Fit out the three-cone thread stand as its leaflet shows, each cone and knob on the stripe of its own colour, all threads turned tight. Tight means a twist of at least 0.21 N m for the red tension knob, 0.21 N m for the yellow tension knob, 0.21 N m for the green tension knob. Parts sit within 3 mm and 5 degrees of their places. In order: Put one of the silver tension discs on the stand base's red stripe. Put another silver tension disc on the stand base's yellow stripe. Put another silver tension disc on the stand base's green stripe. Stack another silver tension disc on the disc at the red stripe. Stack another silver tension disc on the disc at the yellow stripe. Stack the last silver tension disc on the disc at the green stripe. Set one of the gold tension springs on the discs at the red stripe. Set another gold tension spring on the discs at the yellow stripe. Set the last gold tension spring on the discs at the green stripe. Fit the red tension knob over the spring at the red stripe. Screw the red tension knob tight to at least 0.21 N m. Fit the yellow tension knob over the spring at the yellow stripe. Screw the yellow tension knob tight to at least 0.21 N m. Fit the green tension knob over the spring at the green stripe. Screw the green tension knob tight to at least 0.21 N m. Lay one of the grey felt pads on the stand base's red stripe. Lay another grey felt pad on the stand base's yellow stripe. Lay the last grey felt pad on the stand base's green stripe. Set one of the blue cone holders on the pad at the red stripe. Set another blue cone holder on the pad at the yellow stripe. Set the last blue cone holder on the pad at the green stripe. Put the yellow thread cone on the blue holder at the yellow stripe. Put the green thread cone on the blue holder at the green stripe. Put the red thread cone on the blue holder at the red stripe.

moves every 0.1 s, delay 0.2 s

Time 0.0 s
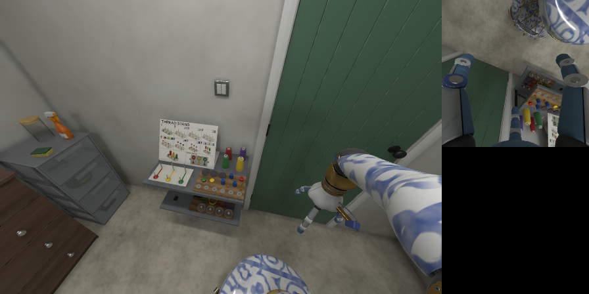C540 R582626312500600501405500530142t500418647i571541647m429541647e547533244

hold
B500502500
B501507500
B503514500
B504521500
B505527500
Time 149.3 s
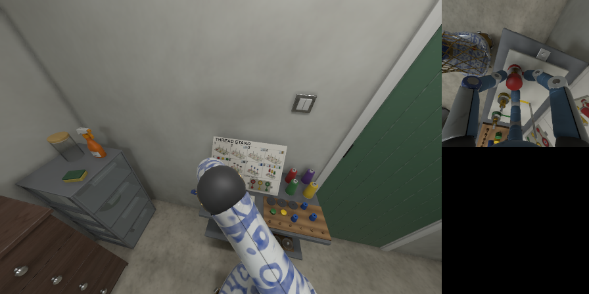C540 R492680352500600501519500598034t500475647i522513647m478513647e504562293

R500499500499448500500
R500500500500448501500
R500500500500448501500e513498506
R500500499500448500500
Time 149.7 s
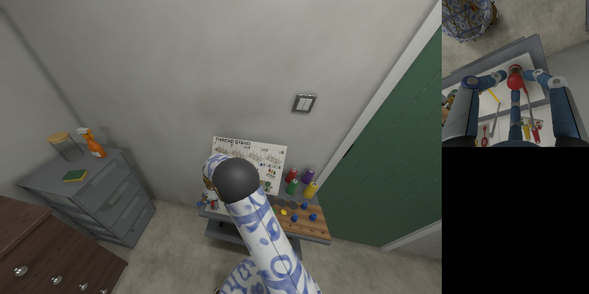C540 R492680352500600500444500583035t500474647i522513647m478513647e512561297

R499499500500451500500
R500499500500469500500
hold
R500500499499499500500
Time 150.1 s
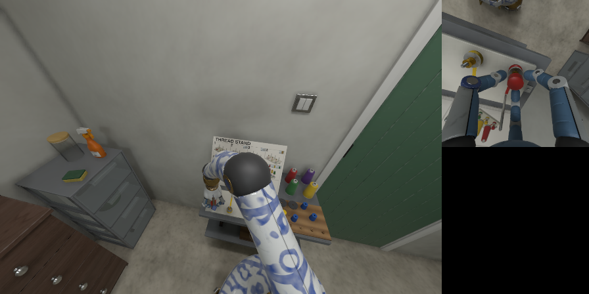C540 R492680352500600501405500531035t500474647i522513647m478513647e516560299

R500500500
hold
Rt500503500i498499500m502498500
R500500500500501500500t500505500i496498500m504497500
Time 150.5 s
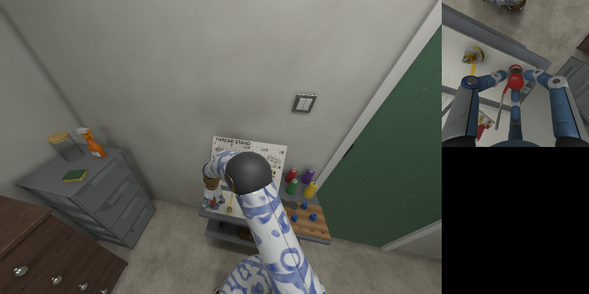C540 R492680352500600500405500530035t500474647i522513647m478513647e516560299

R501500500500502500500t500505500
R501500500500505500500t500505500i496498500m505498500
R500499500501511500500t500505500i496497500m505498500
R500500500501527500500t500501500i500499500m505497500
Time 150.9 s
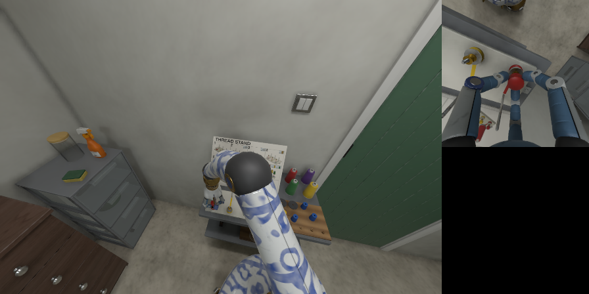C540 R492680352500600500406500534026t500479647i519511647m482510647e516560299

R500500500500543500500i500500499m502498499
R500500500500550500500t500509496i489496495m508495495
R500500500500551499500t500517493i479491490m515490491
R500500500500551499500t500522489i474487485m520486486e482503491
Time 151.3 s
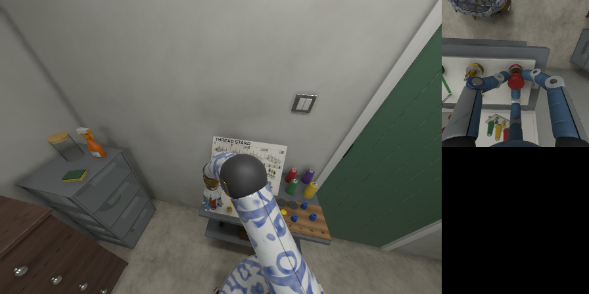C540 R492680352500600500438500578024t500480647i520510647m485510647e512560297

R500499500500551500500i475489486m518483487
R499499500501551500500t500520490i473492486m515481488
R498499500501549500500m513480488
R498499501501538500500i472495487m511479489
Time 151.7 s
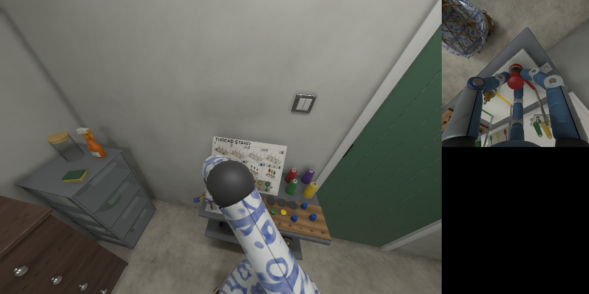C540 R492680351500600500508500600022t500481647i521505646m491513645e505562294

R500500500500500500500i471496486m511478488
hold
Rt501519490i470497486m513480488
hold
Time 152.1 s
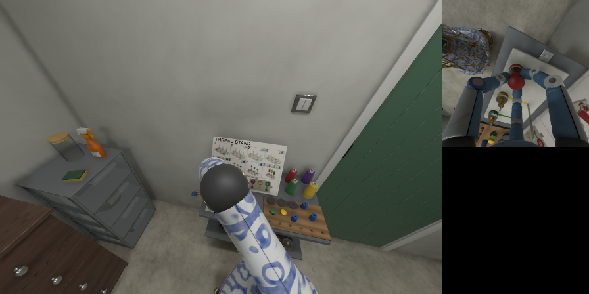C540 R492680351500600500525500597021t500481647i520506646m487509645e504562293

hold
R500500501500502500500
R500500501500508500500t501521489i469494484m517482487
R500500501500515500500t501521488i468494483m517482486
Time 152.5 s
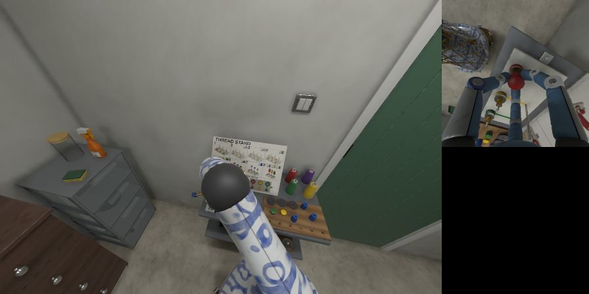C540 R492680351500600500526500597021t500482647i520507646m487508646e504562293

R500500501500518500500t501521488i468495483m517481486
R500500500500496500500t501521488i467496483
R500500501t501521488i467497483
Rt501520489
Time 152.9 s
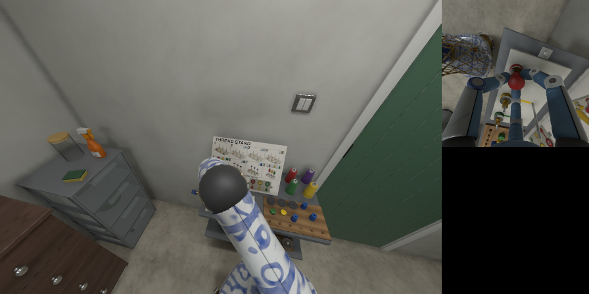C540 R492680351500600500535500594020t500482646i520507646m487508645e504562293

Rt501521489
Rt501520489
Rt501514493i478494490m513489492
R501500501500500500500t500503499i494499499m503497499
Rt500499500i500501500m499500500
R500499500500500500500t500499500i501502500m499500500
